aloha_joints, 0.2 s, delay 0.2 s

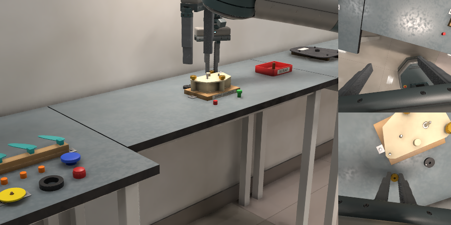R joints 89 34 -93 78 -90 86 -82, 714 -247 52, 0 0 -100, 82 58 0, 21. L joints 106 48 -88 108 104 -100 62, 559 258 230, 0 0 -100, 0 -100 0, 128. Torso joints 566. Camera 91 1384 491, 42 -85 -33, -90 -44 -1
[1.845, 0.833, -1.533, 1.889, 1.820, -1.739, 1.080, 1.00, 1.558, 0.601, -1.624, 1.358, -1.574, 1.502, -1.429, 0.16, 0.566]

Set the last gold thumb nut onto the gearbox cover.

[1.849, 0.832, -1.533, 1.885, 1.824, -1.742, 1.079, 1.00, 1.615, 0.619, -1.610, 1.523, -1.535, 1.563, -2.328, 0.00, 0.563]
